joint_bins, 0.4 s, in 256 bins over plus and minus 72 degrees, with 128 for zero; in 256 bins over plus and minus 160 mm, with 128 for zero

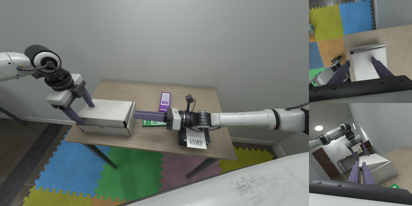R joints 49 57 -91 110 -145 -25 55, 423 -17 152, 35 94 0, 74 -27 -61, 14. L joints 98 38 -106 91 -84 78 -59, 507 200 119, 1 0 -100, 94 -35 1, 85. Torso joints 362. Base. Head -14 50. Camera 144 -19 547, 62 -16 -77, -24 -97 0

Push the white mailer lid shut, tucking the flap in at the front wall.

128 128 128 128 128 128 128 27 125 129 127 130 125 125 129 168 128 128 128 128 128 128
